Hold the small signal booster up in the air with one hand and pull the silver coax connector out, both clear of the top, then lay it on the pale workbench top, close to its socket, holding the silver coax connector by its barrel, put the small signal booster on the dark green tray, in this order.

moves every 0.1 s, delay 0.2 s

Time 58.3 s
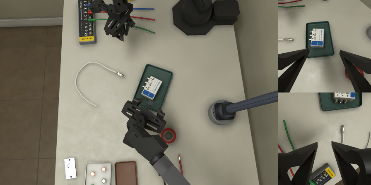C575 R489710360507597475456481412030 L518713291527580553587504450066

L505474484
L503479493503500502500
hold
hold
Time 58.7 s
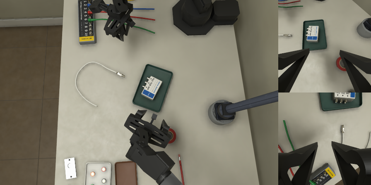C575 R489710360507597475456481412030 L520708280527580554587504450066

hold
hold
hold
hold
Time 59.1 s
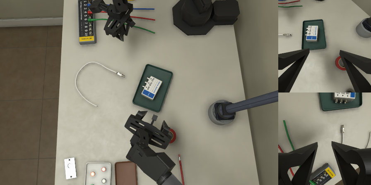C575 R489710360507597475456481412030 L520708280527580554587504450066

hold
hold
hold
hold
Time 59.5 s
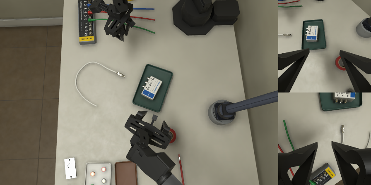C575 R489710360507597475456481412030 L520708280527580554587504450066

done
